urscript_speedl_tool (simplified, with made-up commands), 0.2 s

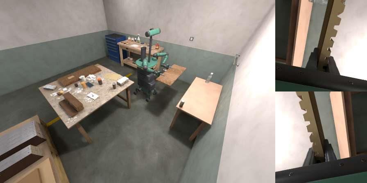R 542 1124 1727, 77 1 -64, -1 100 0, 17. L 797 1126 2037, 77 1 -64, 1 -100 0, 17. Base. Camera 2123, 0 67 74, 100 0 0

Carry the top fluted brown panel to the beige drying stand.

right: speedl(in_tool([0.002, 0.000, 0.000, 0.00, 0.00, 0.00]), a=5)
right: rq_move(254)
left: speedl(in_tool([-0.002, 0.001, 0.000, 0.00, 0.00, 0.00]), a=5)
left: rq_move(254)
set_base([0.300, 0.003, 0.00])
